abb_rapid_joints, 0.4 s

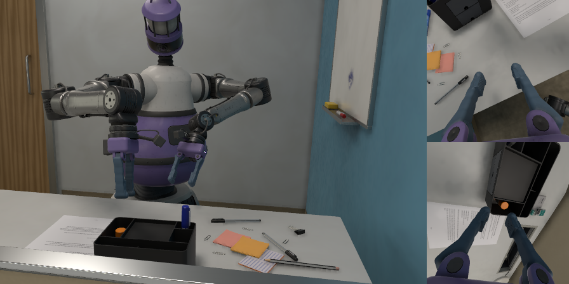R joints 87 48 -79 62 -106 84 -33, 653 -459 915, 26 -11 -96, 70 -67 27, 33. L joints 93 -4 -107 81 67 -37 -138, 501 -207 853, 35 -57 -74, -86 -51 -1, 52. Torso joints 152. Camera 1407 -783 1218, -77 59 -22, 60 80 3
T_ROB_R: MoveAbsJ [86.7,47.9,-78.7,62.3,-106.1,83.7,-33.3], vmax, fine, tool0;
T_ROB_R: g_MoveTo 32.5;
T_ROB_L: MoveAbsJ [92.7,-4.3,-107.4,81.2,67.1,-37.3,-137.8], vmax, fine, tool0;
T_ROB_L: g_MoveTo 52.3;
Set_torso [152.5];

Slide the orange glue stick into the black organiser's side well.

T_ROB_R: MoveAbsJ [88.1,52.5,-78.9,76.0,-109.2,85.9,-24.6], vmax, fine, tool0;
T_ROB_L: MoveAbsJ [92.7,-4.3,-107.4,81.2,67.0,-37.4,-137.7], vmax, fine, tool0;
